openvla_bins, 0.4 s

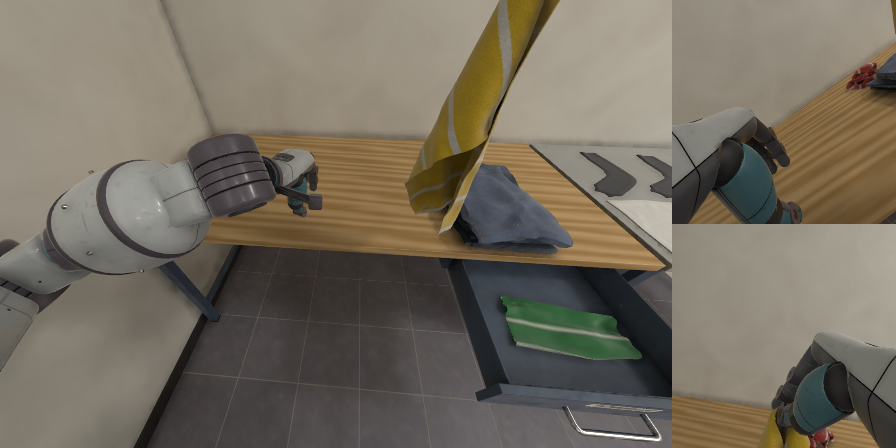R 229 -325 203, -39 21 90, 23 -92 32, 0, tips 19 48 154, 30 60 154, 6 63 154. L -71 -63 523, 6 43 90, -17 89 -41, 50, tips 21 -22 153, 30 -93 155, 6 -93 155. Base. Head 5 45. Camera 1327, 0 -71 -71

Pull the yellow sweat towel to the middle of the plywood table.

128 128 128 128 128 128 0 128 128 128 128 128 128 128 128 128 128 128 128 128 128 128 108 128 128 128 128 128 128 128 128 128 129 141 128 128 128
